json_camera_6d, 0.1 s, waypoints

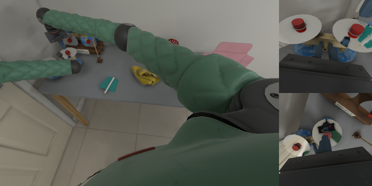R -516 -313 890, -6 47 88, 81 -49 32, 0. L -538 -200 922, -69 -22 69, 69 -50 53, 20. Base. Camera 749, 1 -54 -84
{"right": {"position": [-0.516, -0.313, 0.890], "rotation": [-0.585, -0.734, 0.346, 0.809, -0.495, 0.318], "gripper": 0.000}, "left": {"position": [-0.538, -0.200, 0.922], "rotation": [-0.234, -0.837, -0.495, 0.686, -0.502, 0.527], "gripper": 0.020}, "base": [0.000, 0.000, 0.000]}

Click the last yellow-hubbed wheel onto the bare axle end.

{"right": {"position": [-0.514, -0.309, 0.899], "rotation": [-0.584, -0.734, 0.347, 0.809, -0.495, 0.317], "gripper": 0.000}, "left": {"position": [-0.540, -0.197, 0.930], "rotation": [-0.230, -0.838, -0.494, 0.696, -0.497, 0.519], "gripper": 0.000}, "base": [0.000, 0.000, -0.001]}
